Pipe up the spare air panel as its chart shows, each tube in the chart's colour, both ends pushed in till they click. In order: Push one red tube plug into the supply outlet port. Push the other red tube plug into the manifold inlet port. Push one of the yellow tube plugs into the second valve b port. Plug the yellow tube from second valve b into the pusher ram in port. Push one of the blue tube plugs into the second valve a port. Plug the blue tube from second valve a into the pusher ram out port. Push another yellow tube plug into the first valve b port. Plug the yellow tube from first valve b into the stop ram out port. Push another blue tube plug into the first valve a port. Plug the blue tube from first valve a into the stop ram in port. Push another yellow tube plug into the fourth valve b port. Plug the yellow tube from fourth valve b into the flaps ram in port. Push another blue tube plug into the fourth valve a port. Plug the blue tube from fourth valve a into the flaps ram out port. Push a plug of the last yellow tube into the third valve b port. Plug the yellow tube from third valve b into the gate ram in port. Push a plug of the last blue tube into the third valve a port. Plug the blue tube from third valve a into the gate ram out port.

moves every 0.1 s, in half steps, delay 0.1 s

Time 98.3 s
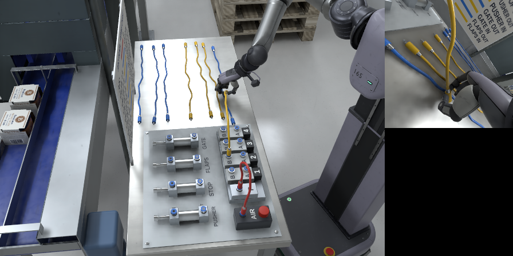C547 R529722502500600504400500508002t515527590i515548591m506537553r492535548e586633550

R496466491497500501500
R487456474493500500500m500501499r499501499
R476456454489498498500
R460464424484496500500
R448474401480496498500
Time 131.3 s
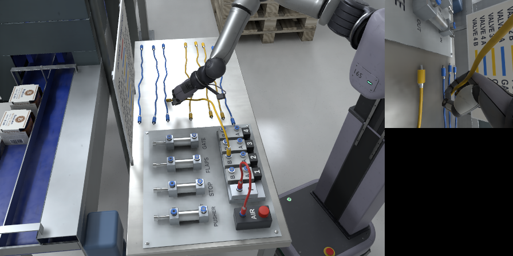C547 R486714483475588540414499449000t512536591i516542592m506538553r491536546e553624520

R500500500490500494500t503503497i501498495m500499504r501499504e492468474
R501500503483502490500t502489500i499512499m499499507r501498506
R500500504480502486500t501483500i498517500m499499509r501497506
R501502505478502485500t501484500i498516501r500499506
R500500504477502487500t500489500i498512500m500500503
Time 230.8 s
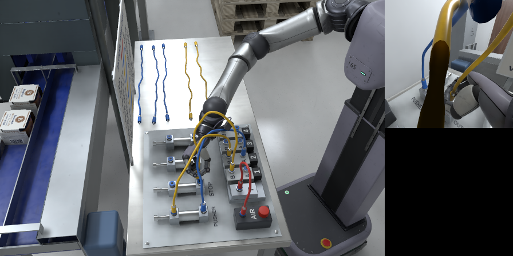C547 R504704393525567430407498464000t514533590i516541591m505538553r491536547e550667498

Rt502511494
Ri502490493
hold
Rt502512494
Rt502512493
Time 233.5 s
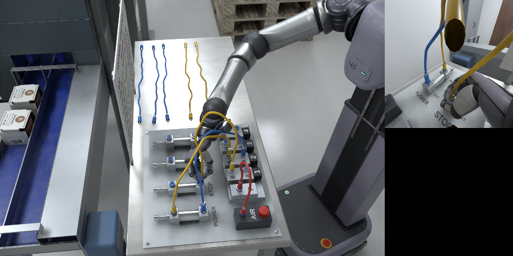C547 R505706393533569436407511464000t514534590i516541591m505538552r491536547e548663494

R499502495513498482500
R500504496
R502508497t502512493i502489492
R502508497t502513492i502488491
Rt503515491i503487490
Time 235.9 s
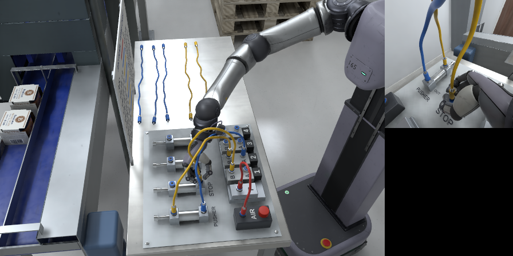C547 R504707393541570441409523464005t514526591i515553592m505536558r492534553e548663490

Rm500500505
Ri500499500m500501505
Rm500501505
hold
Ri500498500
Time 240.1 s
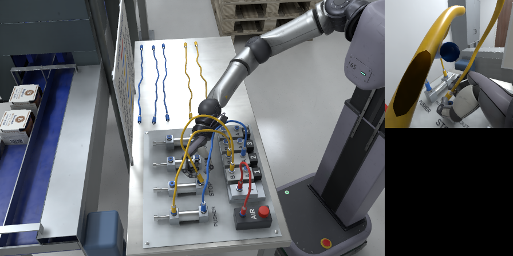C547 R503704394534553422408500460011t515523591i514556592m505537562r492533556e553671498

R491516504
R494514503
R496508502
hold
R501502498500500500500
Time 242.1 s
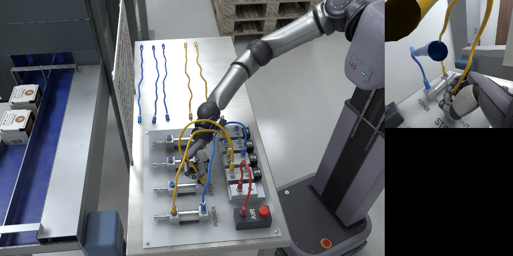C547 R503706394534553422408500460000t516531588i517544589m505537559r492534553e553672497

R503508502t500508497i501494497m500500497r500500498
R503510499t500509496i501493496r500500498
R502512501t500509496i501493497m500500497r500500498
R501510498t500510495i500492496r500500498
Rt500511495i501491495r500501498
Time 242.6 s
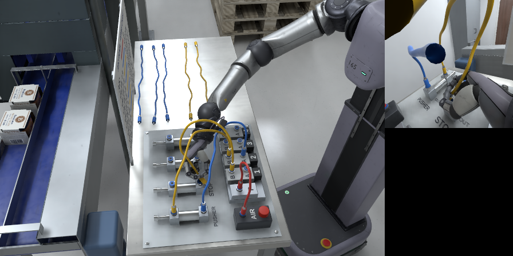C547 R503707394534553422408500460000t516533589i517541589m505537556r492534549e554673497

Rt500512494i502490494m500500498
Rt500513493
Rm500500498r500501499
Rm500500498
R500506500t500511494i502492495r500501500
R503502499t499504498i500500499m500500502r500499503
R503500499t498495501i498510502m500499506r500500506
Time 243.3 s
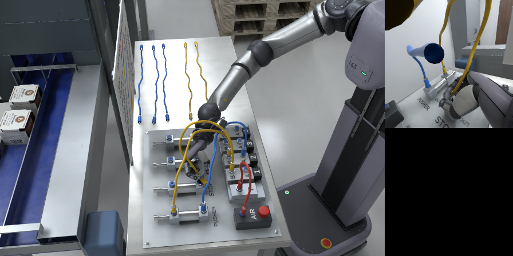C547 R503707394534552422408500460000t516533589i516541590m505538554r492535548e554672496

Rt498491502i498513502m500499504r500500506
R500496500t498490502i498512502m500500503r500500505
R501488498t498491501i499509501m500500503r500499503
R499480497i499504500
R500476500t499500500i500500499m500500503
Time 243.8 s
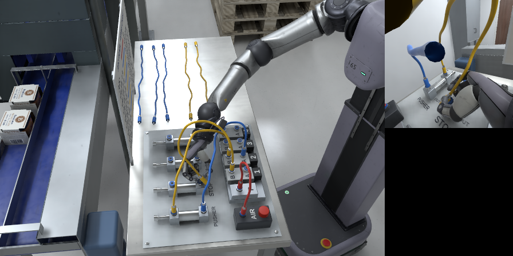C547 R503706394534553422408500460011t514523591i514556592m505537560r492534555e553672497

R500478500t500502500i500498500
hold
hold
hold
hold
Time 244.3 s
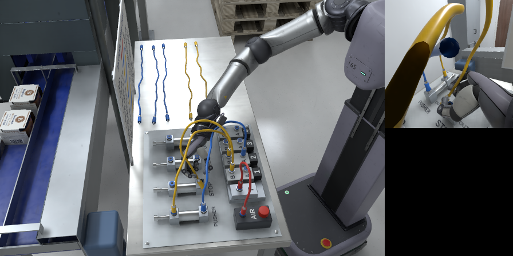C547 R503704394534553422408500460010t514524591i514555592m505537562r492534555e552670498

hold
R504498505t501503500i501495500
R505498512
R505498512t500503500i501494500
Rt500503500i501494500
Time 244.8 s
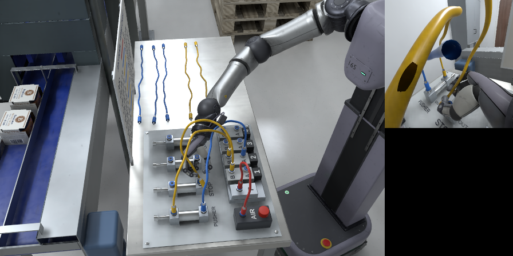C547 R503703395534553422408500460005t515526591i515551592m505537562r492534555e552670499

Ri501494500
R503498499i501494499
Rt500503500i500494499
Rt500504500i500495499
R501498491t500504500i501495499
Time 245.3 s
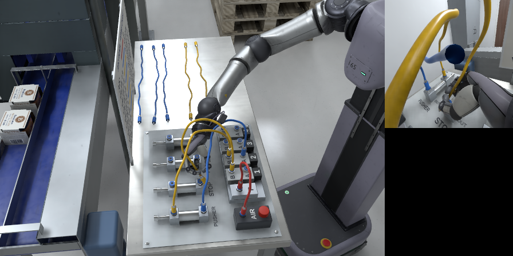C547 R503703396534553422408500460000t515530591i516542592m505537562r492534555e552670500

R500498484t500505500
R501502482t500505499
R502508489502502501500t500506499i500498498
R502512497t500506499
R502516501t500506499
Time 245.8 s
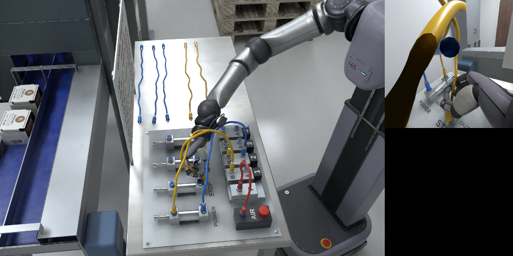C547 R503704394533553422408500461000t514534592i517542592m505537562r492534555e552670498

R502518501t500507498
R502518501t501502498i500498499
R503516499t501505497i500495497m500500499r500500499
R503512499t502508495i501492495m500500497r500500497
R501508498t502511493i502490493
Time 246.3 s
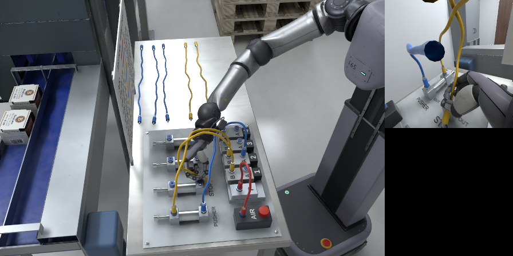C547 R503708394533553422408500461000t514535592i516543592m505537561r492534554e553672497

R501504498m500500497
Rm500500497r500500498
Rr500500498
Rm500500497r500500498
Rr500500498
R503494506m500500498r500500498
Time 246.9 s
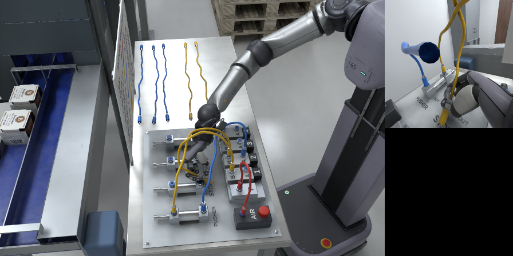C547 R503708394533553422408500461000t514535591i516543592m505537556r492534551e553672496

R502486520m500500498r500500498
R503474539m500500498r500501498
R504464558
R505462572503502502500m500501498e501480579
R506466582512502507500r500501499e502472584
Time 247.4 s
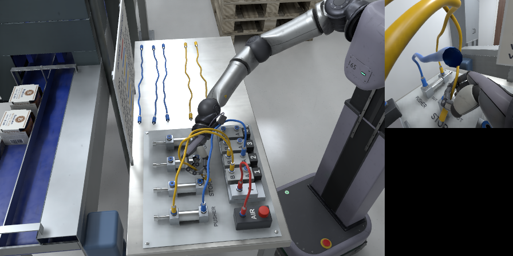C547 R503705400533554422408500461000t514535591i516543592m505537554r492535548e553670506

R508476587520502509500
R509486588528502511500
R509494588532504512500
R509500588534504513500
R509504588536504514500
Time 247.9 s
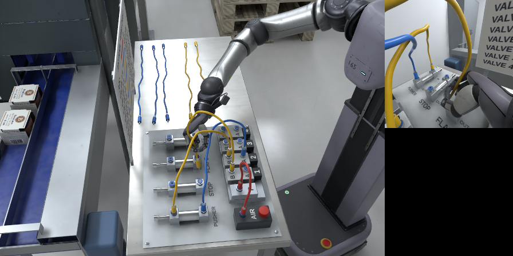C547 R504702418527567431407500463000t514535591i516543592m505538552r492536547e554663521

R509510588539504513500
R509516586542504515500e518476549
R507518585544506516500e517480542
R505522584545506514500e518484538
R503526583545506514500
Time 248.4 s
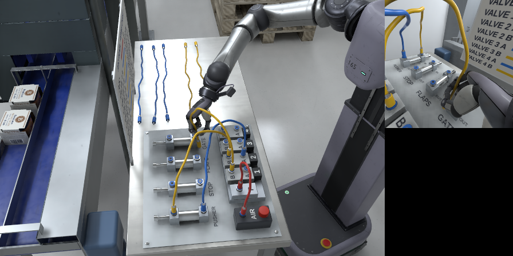C547 R504705437517586451406500466000t514535591i516543592m505538552r492536547e557657531

R504528581545506514500
R504528578545506514500
R505526572540506514500
R505522560535504511500
R503516543526504508500
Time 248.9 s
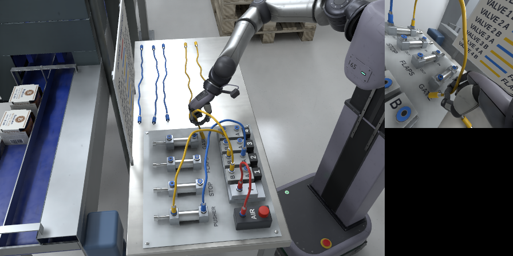C547 R504711454506597478404500470000t514535591i517542592m505538552r492536547e559654536

R502510524
hold
hold
hold
hold
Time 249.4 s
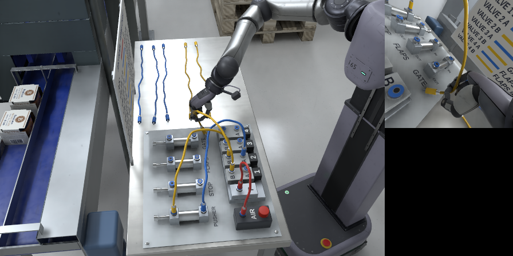C547 R504713458504599486404500472000t514535591i517542592m505538552r492536547e559654537

hold
hold
hold
hold
hold
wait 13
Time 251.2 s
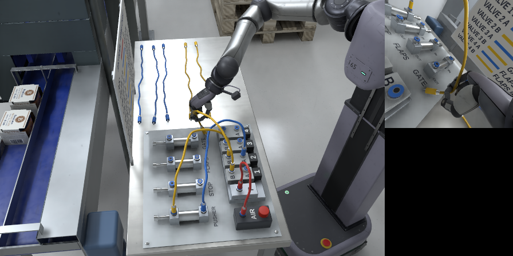C547 R504713458504599486404500472000t514535591i517542592m505538552r492536547e559654537

hold
hold
hold
hold
hold
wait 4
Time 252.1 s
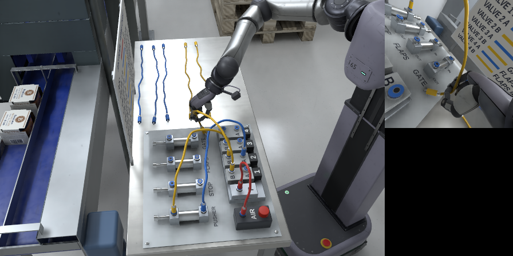C547 R504713458504599486404500472000t514535591i517543592m505538552r492536547e559654537

hold
R500502512
R500506523
R499510538502502501500
R500512544502504501500
R498512543
R498510536501504498500
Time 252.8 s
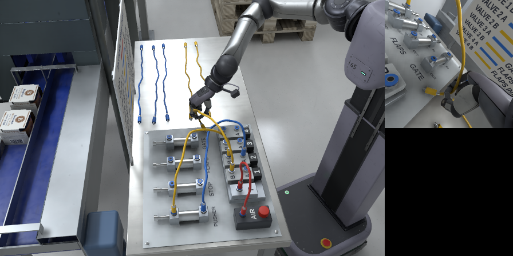C547 R504715464503599487404499473000t514535591i517542592m505538552r492536547e562652541

R498506524
hold
hold
hold
hold
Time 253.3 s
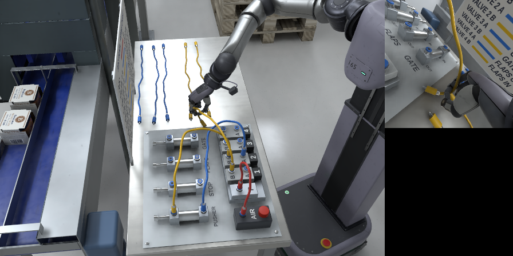C547 R504716468504599487403500474000t514535591i517543592m505538552r492536547e563651542

hold
hold
hold
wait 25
Rt502509494i501492494m500500501
Rt501500498i500501498m500499504r500499503
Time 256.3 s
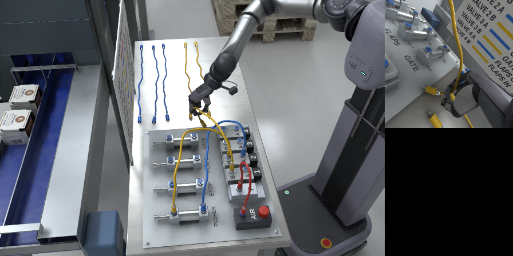C547 R504716468504599487403500474000t514535591i517543592m505538552r492536547e563651542

Rt500489499i498512499m500500506r500499504
Rt500484500i498515500m500499508r500497506
Ri497517501m500499508r500499506
Ri498513500m500499506
Ri498509499m500500504
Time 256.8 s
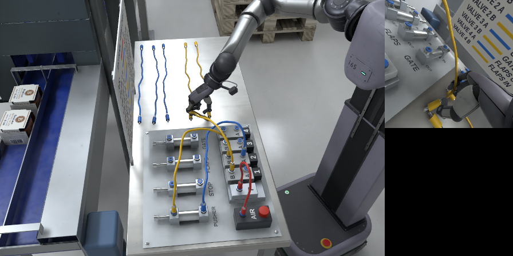C547 R504716468504599487403500474016t514520591i514561592m505536563r492534555e563651542

Ri499504499
Ri500501500
Ri500499501
Ri500497501m500500499
Ri500497500
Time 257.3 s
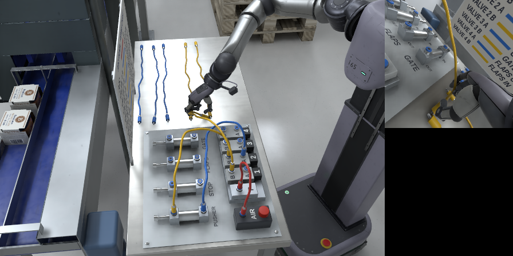C547 R504716468504599487403500474018t514519591i513564592m505537565r492534555e563651542

Ri500497500m499500498
Ri500497500
R501492503496500500500i500497500
R500478512489500498500
R497466521481500496500
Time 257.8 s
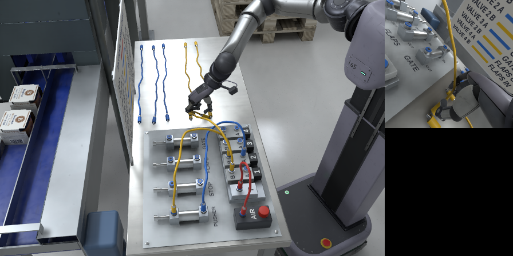C547 R503715469504599485403500474016t514519591i514560592m504537562r492534555e563650543

R496456528477500496500
R495460525479502497500
R498472515
R499486506494500499500i500499499m501500500
hold
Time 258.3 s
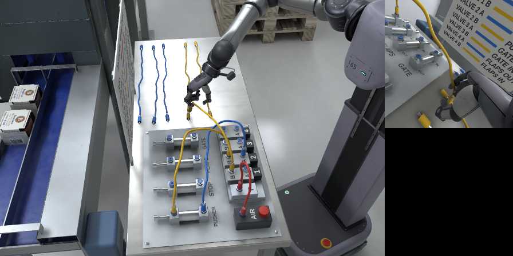C547 R503708473506596474403499475016t514519591i514559592m505537562r492534555e567645548

hold
hold
R508502498t499497500i499503500
R513504498503500499500t499489501i498513501
R516506496504500500500t499486507i498523509
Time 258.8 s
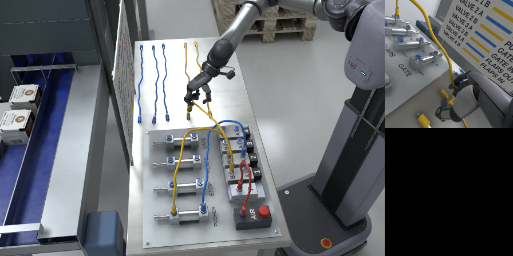C547 R503709473506596474403499474021t513516591i513563592m505537562r492534555e567645548

R516506496506500501500t499485509i499518509
R518506497506500501500i500507506
R518506497506500501500
R518506497506500501500
R516506496506500501500
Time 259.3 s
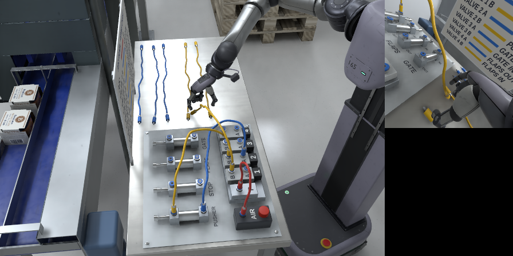C547 R506710472506597478403500474044t513501600i512578601m505537562r492534555e567645548

hold
hold
hold
R503500499
hold
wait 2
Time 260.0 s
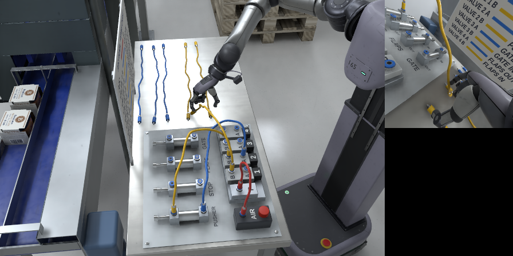C547 R508711472505598479403500474044t513501600i512578601m505537562r492534555e567646548

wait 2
Re496486500
Re490476497
hold
R501498498e490474497
Re488474493
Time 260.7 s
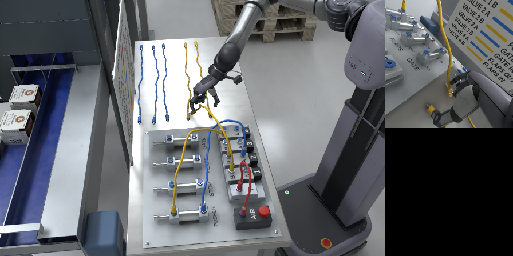C547 R508711472505598479403500474044t513501600i512578601m505537562r492534555e566642547

hold
Re488470493
hold
Re485468489
Re486468492
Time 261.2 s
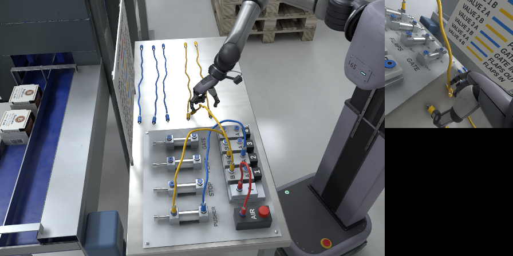C547 R508711472505598479403500474044t513501600i512578601m505537562r492534555e564637546

Re487462486
Re486464485
Re485464482
R499498502500498500500t500504495i500493492e487462483
R494496506497490501500t501512491i501488491e493468489
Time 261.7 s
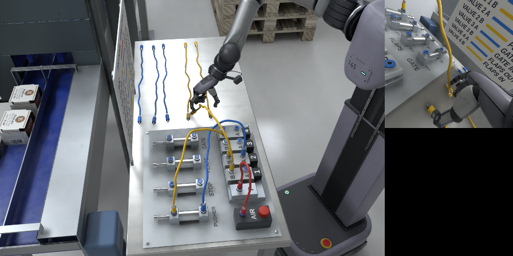C547 R508711472505598479403500474042t513502599i512576599m505537562r492534555e561630543

R490496510494482503500t501512491i501489492
R486496513493476505500t500510495i501490497
R485496514491474504500t501506498
R483496513491474504500i501495500
R483496513491472504500t500503500i500496500
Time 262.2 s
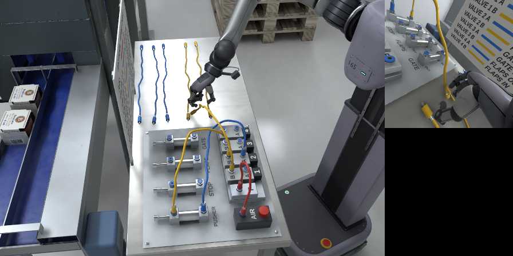C547 R505710475507597475408496460020t514516591i514561592m505537562r492534555e561625543

R482496511490472506500t500501500
R480496511492474507500t500502500i500498500
R480496511492474507500t500503500
R481498510492474507500t500501499i501497499
R483500506490474506500t500501500i500499500
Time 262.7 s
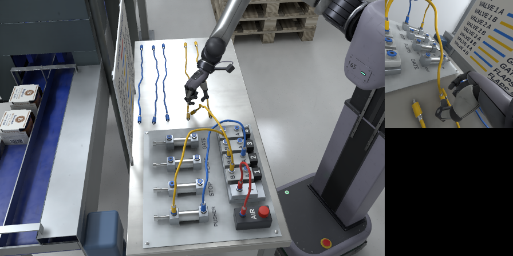C547 R501710477508595470418490444015t514520591i514558592m505537562r492534555e556616533

R482502503491474504500t500501499i500498499
R482504503491472504500t500502500i499501500
R483504502491476504500i500501500
R490502501494484503500
R496500500
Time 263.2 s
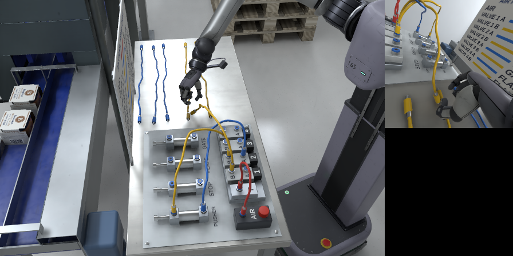C547 R497711478511593466429483432013t514521590i514557591m505537562r492534555e551617526

hold
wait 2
R502498497
R506498494 B500498500
R510498487 B501494500
R513498482 B501491500
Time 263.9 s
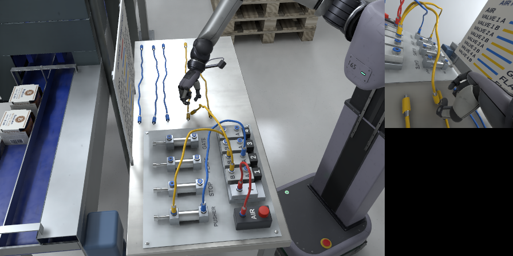C547 R497711477511593466430483431013t514521590i514558591m505537562r492534555e551617527

R513500477 B501488500
R516500472 B501487500
R521498468 B502486500
R521498468 B502486500
R520498470 B501487500
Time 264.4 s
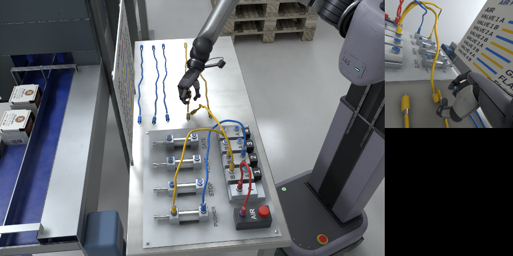C547 R497711478511593466430483431013t514521590i514558591m505537562r492534555e547618534

R515498474e497498494 B501490500
R514498480e497498494 B501493500
R510498483e497498494 B501496500
R506498490
hold
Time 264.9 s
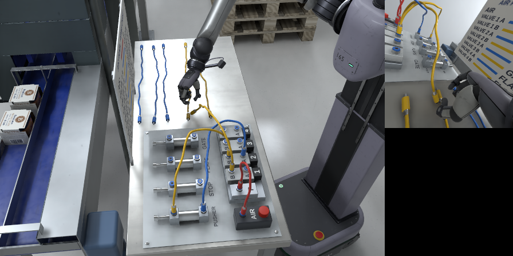C547 R497711478511593466430483431013t514521590i514558591m505537562r492534555e545617536

hold
hold
hold
R503510495496500495500
R503524490493500492500t500503499i500497499m500500499
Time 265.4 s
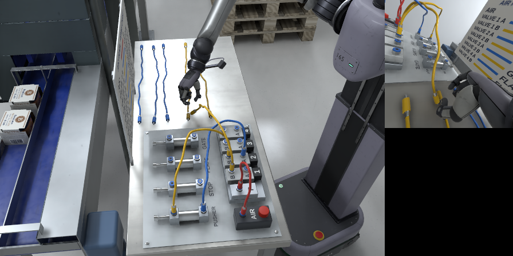C547 R497711477511593465430483431013t514521590i514558591m505537562r492534555e545617536

R506536485493500489500t500502500i500498500m499500500
R507542483494500490500t500503499i500497499m500500499
R507538483t501499501i500501501m500500501
R507530488t500502499i500498499m500500499
R505518491t500499501i500501501m500500501
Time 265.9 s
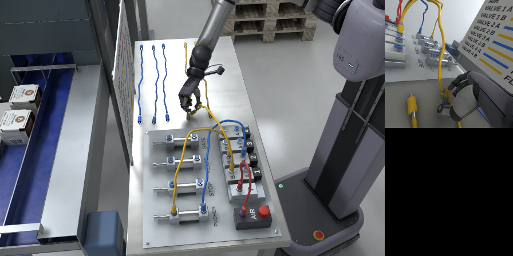C547 R498718474517591462429485432010t514524590i514556591m505536562r492534555e542623532

hold
Ri500501501
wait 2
Rt500505500i500495500
hold
Ri501495500
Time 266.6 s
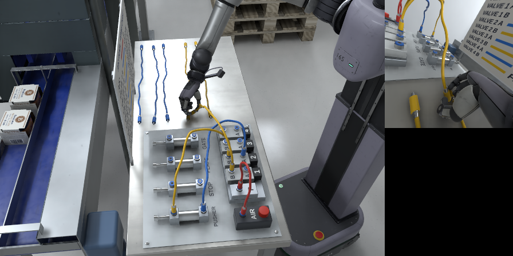C547 R498720474517591462429485432007t514525591i515554592m505536563r492534555e542625532

Ri501495500
Ri501495500
Rt500499499i500498499
Rt501505496i501494495m500500498r500500498
Rt502511493i502489492m500500497
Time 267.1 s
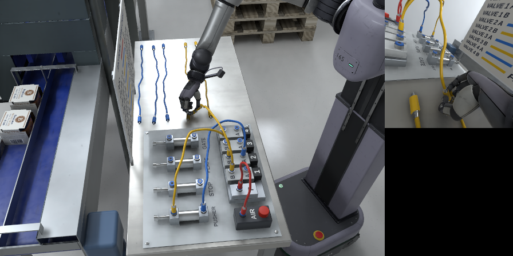C547 R498720474517591462429485432004t514527591i515549592m505536563r492534555e542625532

Rt502513493i502489493r500500497
Rt502514493i503487493m500500497
Ri502487493m500500497r500500498
Rt501509496i500490495r500500498
Rt501506498i501494497m500500497r500500498
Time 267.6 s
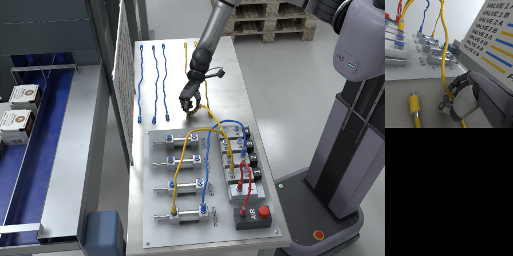C547 R498720474517591462429485432002t514528590i515549592m505537558r492534552e542625532

Rr500500498
R503496499m500500497r500500498
R502482497r500501498
R502466492
R503452474m500501499r500501499
